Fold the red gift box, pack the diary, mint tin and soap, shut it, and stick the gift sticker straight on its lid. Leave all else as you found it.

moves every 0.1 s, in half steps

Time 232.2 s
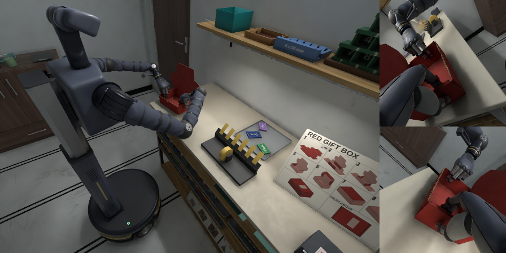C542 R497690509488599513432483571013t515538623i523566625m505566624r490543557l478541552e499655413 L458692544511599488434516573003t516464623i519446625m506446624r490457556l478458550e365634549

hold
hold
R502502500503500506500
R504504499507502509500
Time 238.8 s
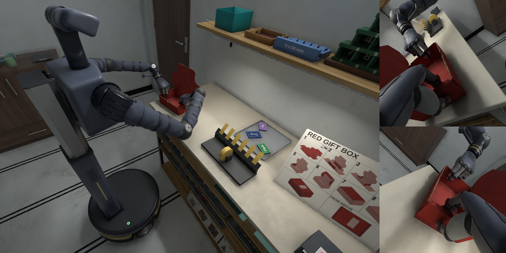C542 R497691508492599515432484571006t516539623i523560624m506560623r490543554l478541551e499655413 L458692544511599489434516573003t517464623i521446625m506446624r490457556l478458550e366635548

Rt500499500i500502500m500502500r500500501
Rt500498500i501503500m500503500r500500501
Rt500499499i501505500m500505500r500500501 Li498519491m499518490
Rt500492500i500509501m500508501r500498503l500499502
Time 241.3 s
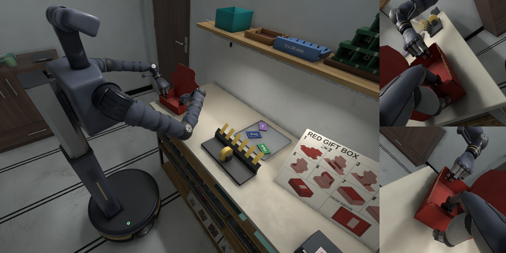C542 R497690508490599514432483572034t515522624i523572626m506571625r490543572l479539559e499655412 L458692544511599489434516573003t516464623i522446625m503447624r490457556l478458550e365635548

R497496505r500501504
R500500502 L500516502i497521489m502516491
Rr500498500
Rr500499497
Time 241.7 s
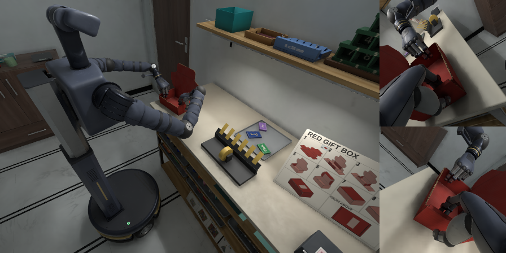C542 R496689508490599511432485571034t515522624i523572626m506571625r490543575l479539559e499655413 L458692544511599488434516573003t517464623i522446625m506446624r490457556l478458550e365635548

Rr500497498
Rt500505500i500494500m500495500r500498493 L498516500500498500500t506470486m498515491
R502500502r500498493 L498512500500494500500t506472488i496520490m498514492
R502500502500498502500t500505500i500494500m500495500 L498510500t506473488i496519490
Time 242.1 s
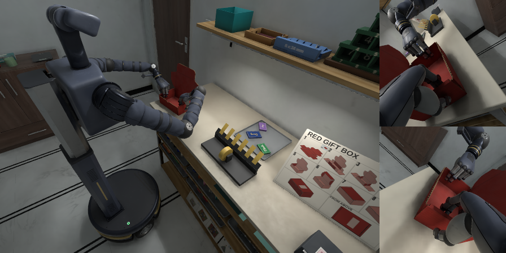C542 R496690508490599511432485571027t515525624i523567626m506567625r490541568l479539559e499654413 L458692544511599489433516572003t517465623i523446625m506446624r490457556l478458550e365635549

Rt500505500i500494500m500495500 L498506500
R501502504t500504500i500494500m500495500 L496504503500498502500t506474489i495520490m501513493
Rt500504500i500494500m500495500 L496502501
R500500498t500504500i500494500m500495500 L498500498
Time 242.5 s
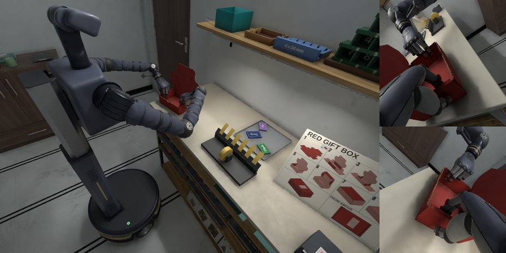C542 R497690509489599511431484571016t515530625i524561626m506562626r490540566l479539559e499654414 L458692544511599489432515571003t519465624i522446625m509447624r490457556l478458550e364634549

R505500493t500505500i500498500m500499500 L501500496t504475490i497518491m496512494
R514502486500498500500t500505500i500499499m500500499 L508500487498496500500
R523502476500496500500t500505500 L516500473
R535502464500494500500t499505500 L526500458500494500500e508498499
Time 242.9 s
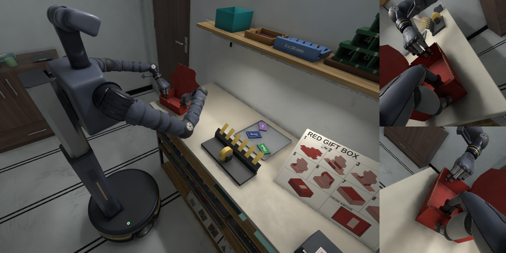C542 R498689507489599511430484570011t516535625i524561626m506562626r490540566l479539559e500654412 L459692542511599489430516570004t519465624i523446625m506447625r490457556l478458550e365635549

R546502455500492500500t499505500 L534500442502490500500e512498500
R557502445500490500500t501509497i499492498m500494498r500500499l500500499 L542502431500488498500e518500497
R562500438500488500500t502518492i498487495m499489495r500500497l501500498 L547502422500488498500
R565500434500488500500t504526487i497482493m499485493l501500497 L550502418500488500500
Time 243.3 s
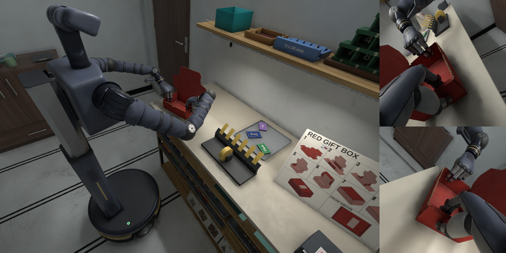C542 R508690497488599510426484565008t515539625i524561626m507562626r490540566l478539559e503651407 L466692530512599490426516565004t519465624i523447625m506447625r490457556l478458550e369634548

R569502433500488500500r500500497 L554502413500488500500
R569500433500486500500r500500497l501501497 L554502411500486500500
R565500436500486500500t503523489r500500497 L552502413500486498500e553492490
R560500439498488498500r500500497l500500498 L549502420500488498500e555492488
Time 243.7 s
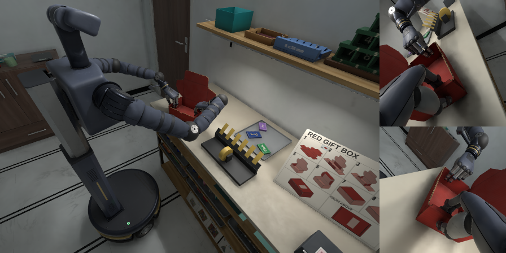C542 R524690481487599510420484557004t515541623i524559625m506560624r490540562l479540555e507648403 L479692509512599491420515557004t519465624i523447625m506447625r490457556l478458550e379634546

R555500445498490498500r500500497l500500498 L544500429500490500500
R544500455498492500500 L536500440498490500500
R532500469500494500500r500501497l500501498 L526502458500492498500t503474489
R518500483500496500500 L515502478500496498500
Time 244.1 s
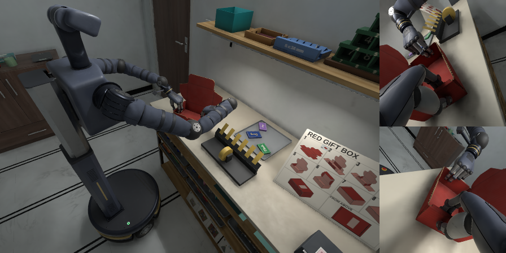C542 R533690472487599508416484553004t515541623i524559625m506560624r490540559l479540553e509644402 L486692497513599492416515552004t519466624i523447625m506447625r490457556l478458550e389634543

R507500493 L505500491
hold
R500500500m499488495r500501499l500501499
hold
hold
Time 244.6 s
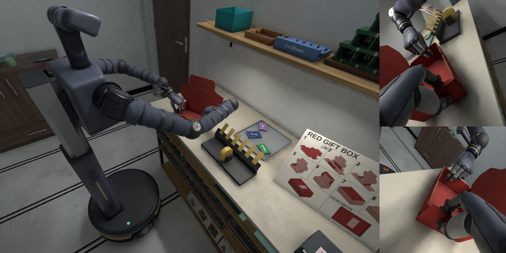C542 R535690470487599508416484552004t515541623i524559625m506560625r490542556l478541551e509643402 L488692495513599492416516552004t519465624i523447625m506447625r490457556l478458550e389634542

Rt504523489r500502499
Lt502474489
L498502502
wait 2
R501500506500496500500t502512495i498492497m500494497 L496500501500496500500t501487496i498509496m500506497
R500498512500492500500t499500500i500499500m500499500 L494498501500492500500t501500500i500501500m500501500
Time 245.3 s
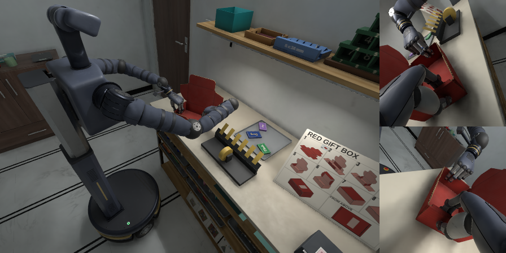C542 R535690471487599508415484551004t515540623i524559625m506560625r490543556l478541551e509643403 L488692495513599492415516551004t519465624i523446625m506447625r490457556l478458550e389634542

R499496510t500499500i500501500m500501500 L494496501t500502500i500499500m500499500
R500488502t500498500i500503500m500503500 L496486501500498500500t500503500i500498500m499498500
R500454498500500498500t500497500i500504500m500504500 L500456498t500503499i500497499m500496499
R499418496500502498500t500490500i500507500m500508500r500499502l500499501e517472477 L499426496500498502500t499507500i500489500m500490499r500501502l500501501
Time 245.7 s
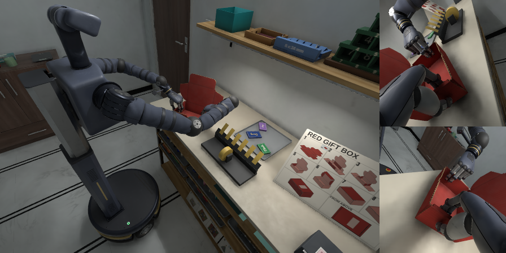C542 R535688472486599508414484549009t515538624i524562626m506563625r490543556l478541551e510642404 L487690496513599492414515549009t519468624i523444625m506444626r490457556l478458550e388632543

R496404486498518498500t500481501i500516500m500516500r500497503l501498505 L497412494t498514501i500482500m500482500r500504504l501502505
R494410475498536498500i500512500m500511500r500498506l500499504 L493412493502496502500t497513500i500483500m500483500r500501504l500502504e502450514
R491428465500550500500t500489500r500499504l500499503 L485420484502490502500t497508500r500502504l501501506e496452515
R490446459500556502500t500495500l500499504 L476426473500484502500i501496500r500500506
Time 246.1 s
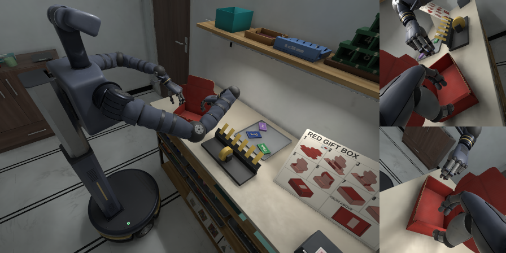C542 R534667468491599509427487567042t515520624i524576626m506577625r490541561l478540555e512638389 L485670494513599494412514545042t516482624i523425625m506425625r490459560l478460555e388622546

R490454457500560502500r500500502l501499504 L470432464500480500500l501501504
R490454459500560500500i499500500 L469438466500478500500l500500502
R490454459500560500500r500500502 L479462479500486500500r500500502l500500501
R490458461502556502500r500500502l500500501
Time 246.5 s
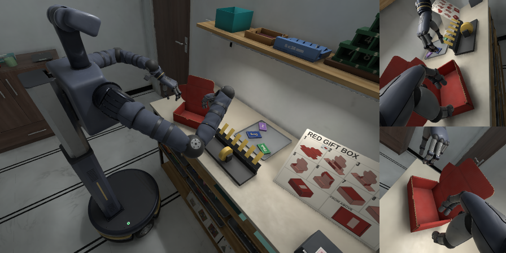C542 R532657459496599512463487592044t515517624i524576626m506576625r490541563l479539559e509636367 L479658487514599496407514533044t515483624i524424625m506424625r490460565l478461559e387617548

R495474477502536502500r500500502
Rr500500502
hold
hold
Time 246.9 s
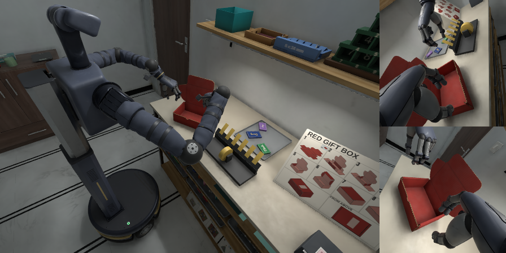C542 R531654456497599514478486597044t515517624i523576626m506576625r490540565l478539559e507633359 L479657487513599496407514533044t515483624i524424625m506424625r490460566l478461559e387617548

hold
B500500496
B500500489
B500500481
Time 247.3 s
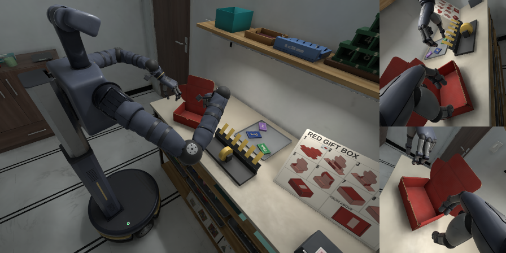C542 R531654454497599514479486597044t515517624i523576626m506576625r490540566l479539559e507633358 L480658486513599495407514534044t515483624i524424625m506424625r490460566l478461559e389617548

B500500474
R501500496500502500500 L502498498 B500500467
B500500460
B500500453
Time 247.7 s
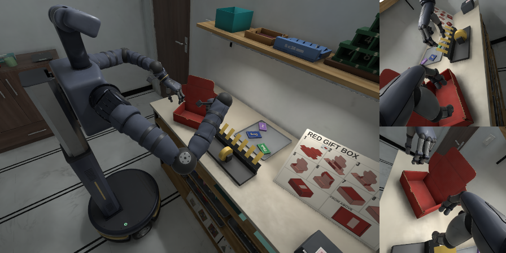C542 R534654440499599514489486598044t515517624i523576626m506576625r490540566l479539559e500632346 L486657477513599494411514543044t515483624i524424625m506424625r490460566l478461559e401617547

B500500447
B500500441
R500500498 L500500498 B500500435
L500500498 B500500431
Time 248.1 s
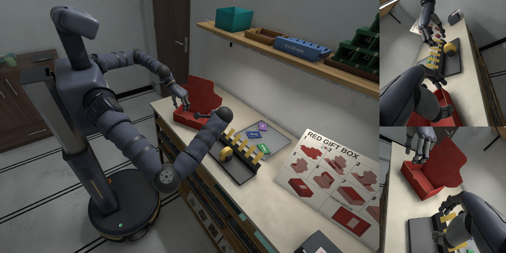C542 R536654414501599514506486599044t515517624i523576626m506576625r490540566l479539559e486632327 L495657459512599492419514557044t515483624i524424625m506424625r490460566l478461559e423617542

B500500427
B500500423
B500500419
R498500498 L500500498 B500500417
